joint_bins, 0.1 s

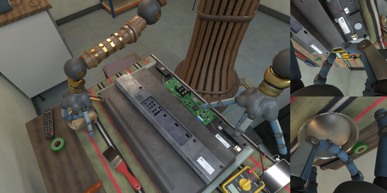R joints 36 49 -3 42 0 -69 4, 808 -750 59, 29 -23 -93, 73 -57 37, 0, tips 0 -10 162, 116 0 177, 0 8 162, -120 0 176. L joints 14 50 -62 81 36 -83 20, 815 -59 158, 34 -19 -92, -80 46 -39, 25, tips 0 22 179, 146 0 158, 0 -23 179, -146 0 158. Torso joints 392. Camera 1117 -329 775, -55 -14 -83, -16 99 -6

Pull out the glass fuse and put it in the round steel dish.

128 128 128 126 128 129 128 0 128 128 128 128 128 128 128 128 128 128 128 128 128 128 128 128 128 128 128 33 128 128 128 128 128 128 128 128 128 128 128 128 128
